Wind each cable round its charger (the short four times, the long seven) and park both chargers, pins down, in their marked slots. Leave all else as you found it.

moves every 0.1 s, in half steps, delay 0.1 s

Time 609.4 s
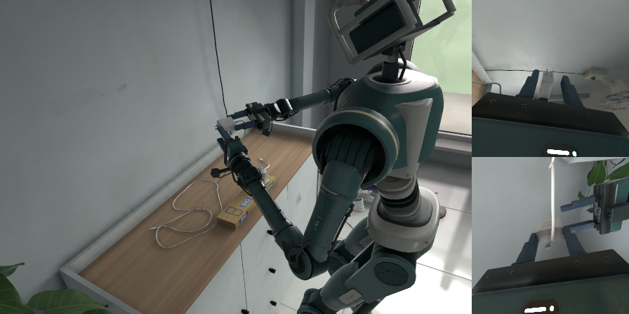C530 R487623529410500457542529414050e606622581 L478628515458470586513405473044e534668405

L486490533496498506500
L482488539496498506500
L482488537498498504500
L484490533
L487492525
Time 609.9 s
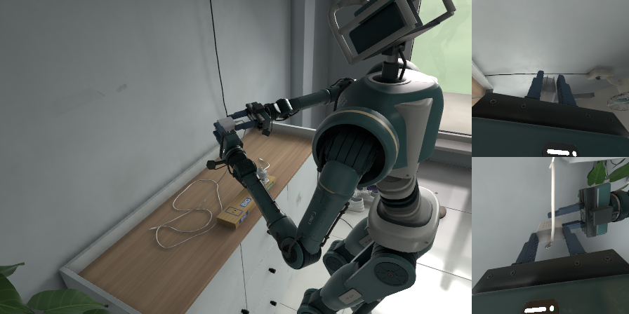C530 R487623529410500457541529414050e606622581 L473626525458471586518405476027e530667416

L493494516
L496496508
hold
hold
L500500500500500500473
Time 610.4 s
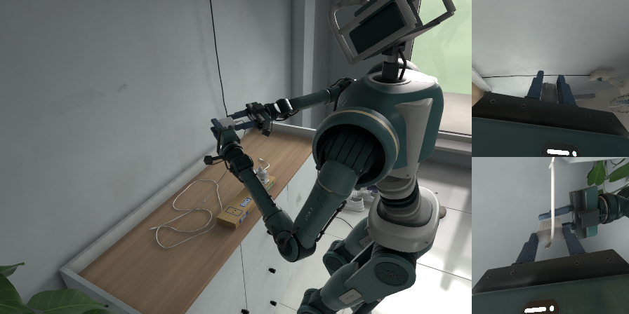C530 R487623529410500457542529414050e606622581 L472624528458471586518405476027e528667418

hold
hold
hold
hold
hold
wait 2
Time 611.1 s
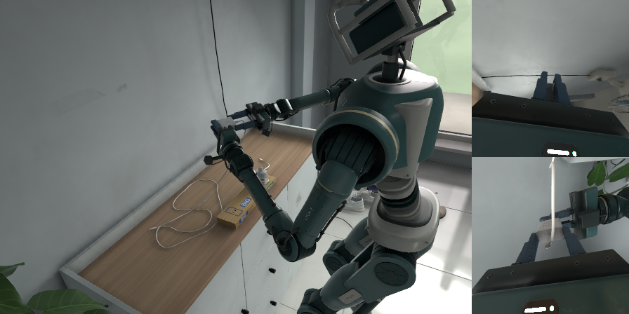C530 R487623529410500457541529414050e606622581 L472624528458470586517405476014e528667418

R500498500500500500510
R500498500500500500507
hold
hold
hold
hold
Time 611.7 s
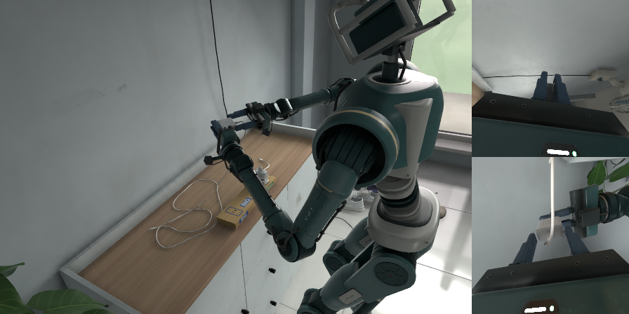C530 R487623529410500457541529414057e606621581 L472624528458471586518405476014e528667418

L502498500
L506500502
L508500504
L508500504
hold
L502500502
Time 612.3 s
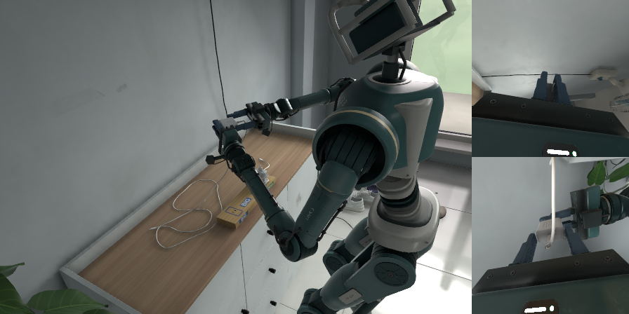C530 R487623529410500457541529414057e606621581 L474624529458471586518405476014e530667419

R500500500500500500460
R500500500500500500460
R500500500500500500460
R500500500500500500490
R500500500500500500490
R500500500500500500490
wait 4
L500500500500500500513
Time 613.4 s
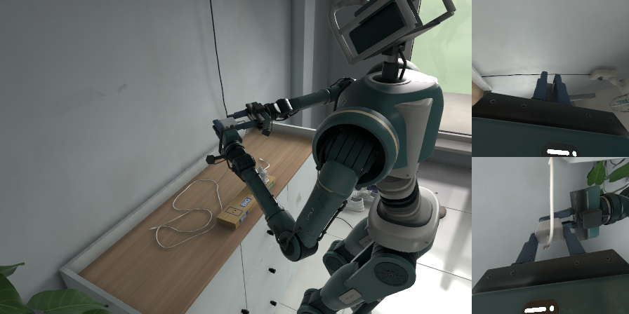C530 R487623529410500457542529414050e606621581 L474624529458471586518405476014e530667419

hold
hold
hold
L505504488500500500533
L516512467
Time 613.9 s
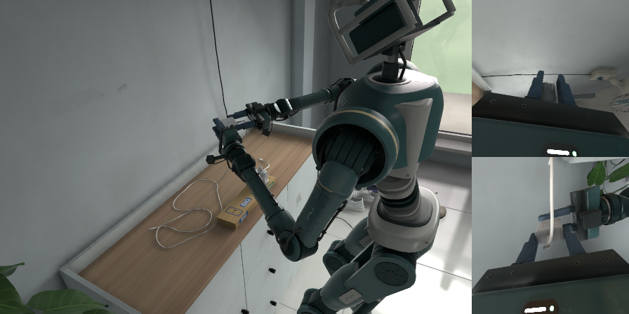C530 R487623529410500457542529414050e606621581 L474624529458471586518405476031e530667419

L529520444498500504500
L542530428494498508500
L551536439482494527531
L554540469463490554500e521498441
L550542497450486571500
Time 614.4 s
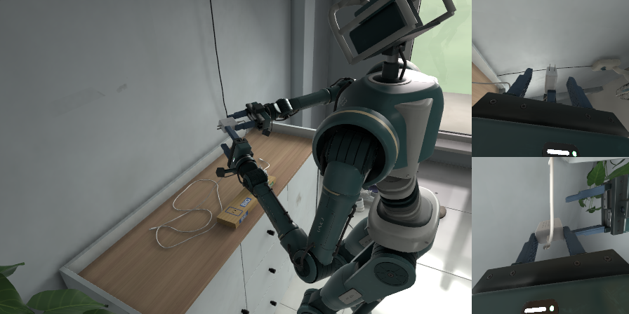C530 R487623529410500457542529414050e606621581 L484632514459473587533406487073e537669403

L545542511446486575500
L543542516444486577500
L541542516444484577500
L539538514448486571500
L533532512455488563500e516504505
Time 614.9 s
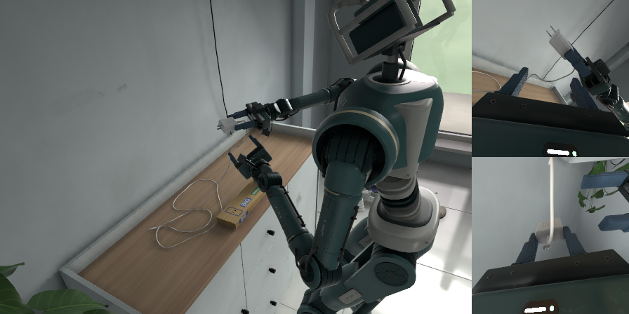C530 R487623529410500457542529414050e606621581 L496643516461491592584456532084e540669397

L527528509463490552500
L520520507472492538500
L510512503483496523500
L504504502
hold
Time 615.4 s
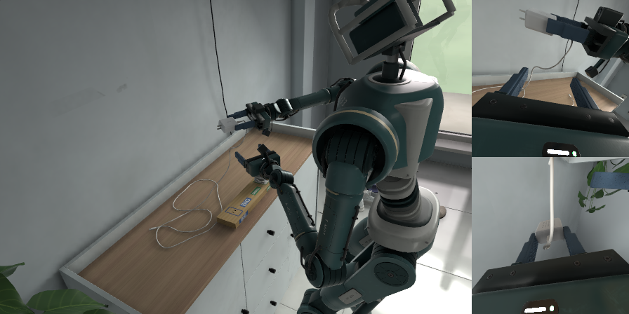C530 R487623529410500457542529414050e606621581 L501649518456500590590500544084e543670398

hold
L495496522500500502504
L487492547498500504490
L478490571496500504500
L473490584498500504500e453494581
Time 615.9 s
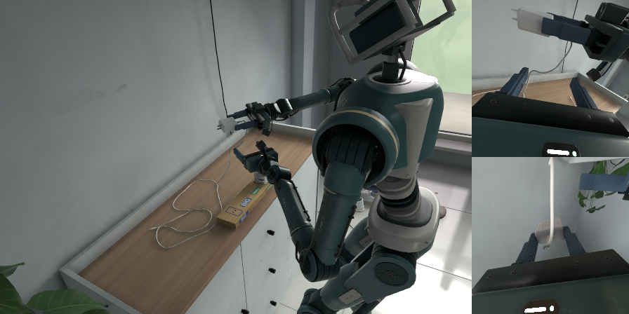C530 R487623529410500457542529414050e606621581 L499648525456500590590502544079e541670403

L471492582498500502500
L470496570
L477498551500500500500
L482500535
L491500519
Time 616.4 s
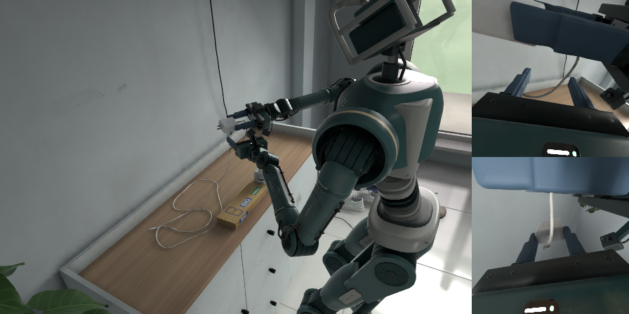C530 R487623529410500457542529414050e606622581 L492646543456500590590505544074e531667422

hold
hold
L500500498500500500460
L500502500500500500460
L500502500500500500460
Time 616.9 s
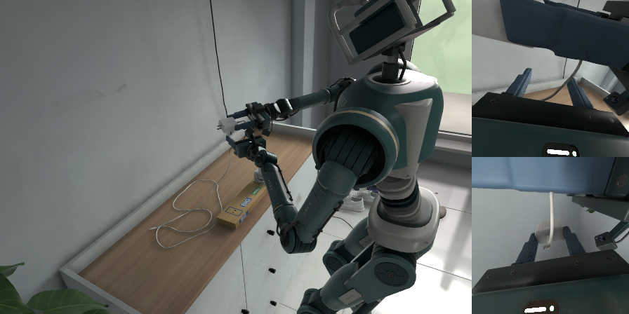C530 R487623529410500457542529414050e606621581 L491646545456500590590505544067e531667424

L500500500500500500460
L500500500500500500460
L500500500500500500464
hold
hold
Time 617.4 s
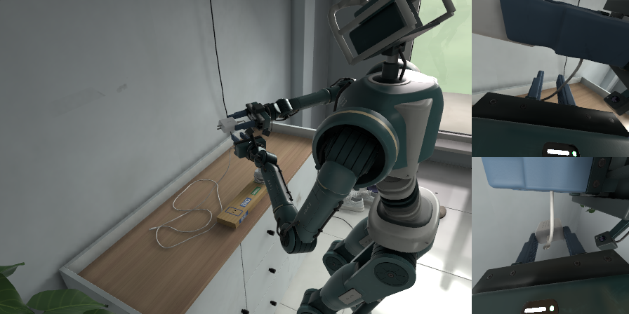C530 R487623529410500457542529414050e606621581 L491646545456500590590505544022e531667424

hold
hold
hold
hold
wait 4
R500498500488500497500 L476502493496500508500
